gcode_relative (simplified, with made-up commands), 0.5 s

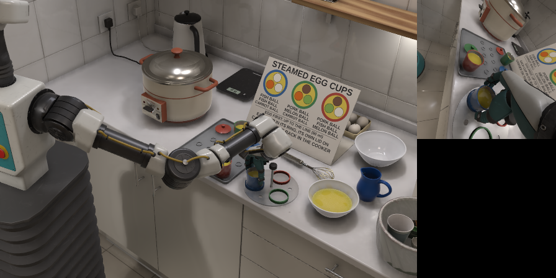R 407 -593 53, 0 0 -100, 71 70 0, 69, tips 15 5 125, 24 89 126, 7 89 126, -10 42 57, -22 41 52. Base. Camera -952 -1046 1236, 73 34 -59, 42 -91 0

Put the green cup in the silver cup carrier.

G91 G1 X0.4 Y-0.1 Z28.2 A0.0 B0.0 C0.0 S73.3
M100 (thumb) 0.0 1.2 0.1
M100 (middle) 0.0 -1.0 0.1
M100 (ring) 0.1 -0.5 6.0
M100 (little) 0.2 -1.1 4.8
